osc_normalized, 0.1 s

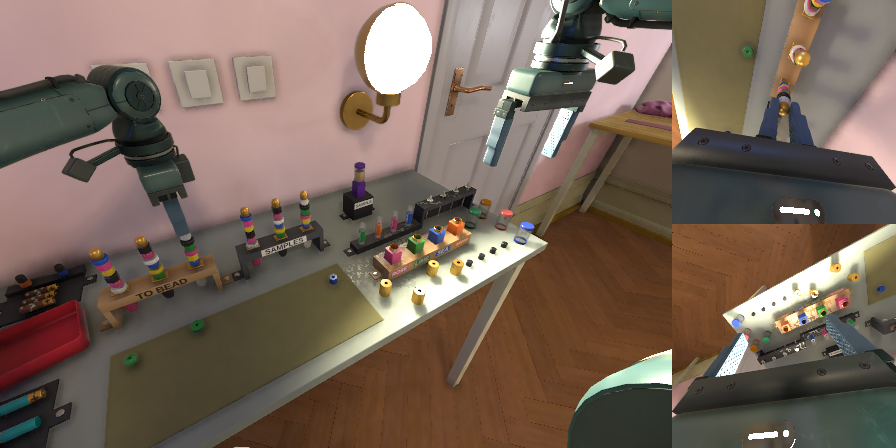R 439 -445 1032, 0 0 -100, 0 100 0, 110. L 562 116 923, 0 -1 -100, 95 32 0, 15. Base. Camera 112 -26 1208, 77 -24 -59, -30 -96 0

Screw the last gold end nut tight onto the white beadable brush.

[0.000, 0.000, 0.000, 0.000, 0.000, 0.000, -1.00, 0.000, 0.000, 0.000, -0.005, -0.005, -0.328, 0.99, 0.000, 0.000, 0.000]
